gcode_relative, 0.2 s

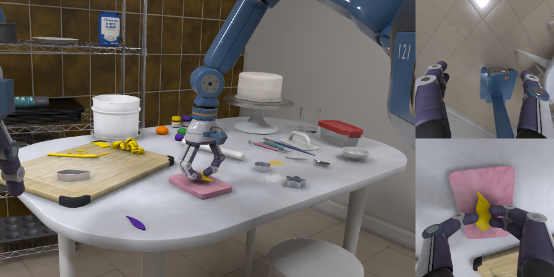R 481 -382 775, 0 1 -100, 74 68 1, 15, tips 0 -18 130, 12 14 131, -12 14 130. L 659 225 942, 0 0 -100, 0 -100 0, 126, tips 0 75 145, 12 -74 147, -12 -74 147. Camera 413 597 1131, 6 -97 -25, -100 -7 6

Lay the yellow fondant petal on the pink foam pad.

T1 G91 G1 X-0.3 Y0.0 Z-6.0 A0.0 B0.0 C0.0 S14.7
